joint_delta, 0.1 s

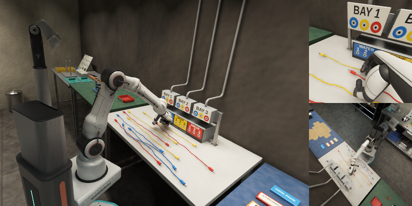R joints 17 15 112 49 28 -44, 683 -50 31, 11 43 -90, 95 -30 -2, 16, tips 25 40 154, 24 93 157, 9 62 105, -14 57 94, -30 55 85. Torso joints 372. Base. Camera -457 -654 686, 81 47 -35, 52 -85 9

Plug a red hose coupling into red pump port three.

R502514507580485445499t500500500i500500500m500500500r499500500l500500500 B500500500
